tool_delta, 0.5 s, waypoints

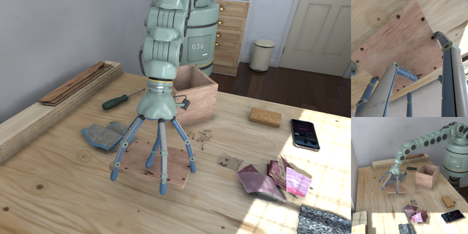R -58 436 362, -11 92 -37, -27 -38 -88, 139, tips 0 26 169, 103 -33 188, 59 81 192, -59 81 192, -102 -33 189. Camera 1261, 1 60 80, 100 -1 0

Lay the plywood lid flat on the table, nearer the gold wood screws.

R500497511500500500501t500500500i485505506m500500500r500500500l515505505
